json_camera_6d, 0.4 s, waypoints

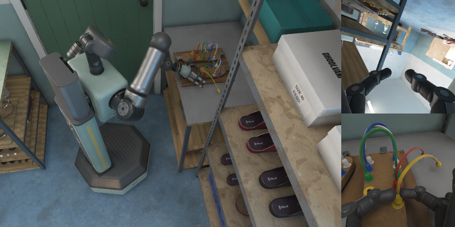R 188 -247 1658, 92 15 37, 8 84 -54, 3, tips 0 -12 127, 23 90 139, 0 9 129, -23 87 141. L -685 25 1950, -70 62 -35, 68 73 -8, 21, tips 0 20 145, 23 -101 130, 0 -19 147, -23 -102 129. Base. Camera 2089, 4 -54 -84
{"right": {"position": [0.188, -0.247, 1.658], "rotation": [0.393, -0.527, -0.754, 0.078, 0.836, -0.543], "gripper": 0.003, "thumb": [0.000, -0.012, 0.127], "index": [0.023, 0.090, 0.139], "middle": [0.000, 0.009, 0.129], "ring": [-0.023, 0.087, 0.141]}, "left": {"position": [-0.685, 0.025, 1.950], "rotation": [-0.209, 0.295, 0.932, 0.679, 0.729, -0.079], "gripper": 0.021, "thumb": [0.000, 0.020, 0.145], "index": [0.023, -0.101, 0.130], "middle": [0.000, -0.019, 0.147], "ring": [-0.023, -0.102, 0.129]}, "base": [0.000, 0.000, 0.000]}

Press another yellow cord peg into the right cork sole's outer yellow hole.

{"right": {"position": [0.186, -0.246, 1.661], "rotation": [0.394, -0.527, -0.753, 0.079, 0.836, -0.544], "gripper": 0.000, "thumb": [0.000, 0.011, 0.109], "index": [0.023, 0.085, 0.142], "middle": [0.000, -0.025, 0.097], "ring": [-0.023, 0.090, 0.139]}, "left": {"position": [-0.685, 0.025, 1.950], "rotation": [-0.209, 0.295, 0.932, 0.679, 0.730, -0.079], "gripper": 0.021, "thumb": [0.000, 0.020, 0.145], "index": [0.023, -0.103, 0.129], "middle": [0.000, -0.018, 0.147], "ring": [-0.023, -0.102, 0.129]}, "base": [0.000, 0.000, 0.000]}
